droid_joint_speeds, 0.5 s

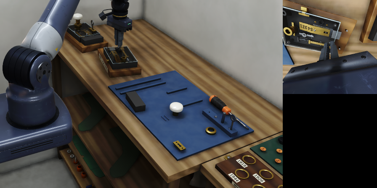R joints -36 58 51 0 71 -163, 546 353 84, 0 -1 -100, -33 94 0, 7. Torso joints 526. Base. Camera -147 -972 755, 45 72 -53, 87 -50 7

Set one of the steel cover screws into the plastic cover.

[0.00, 0.02, 0.00, 0.00, -0.02, 0.00, 1.00, 0.000, 0.000, 0.000, 0.000]
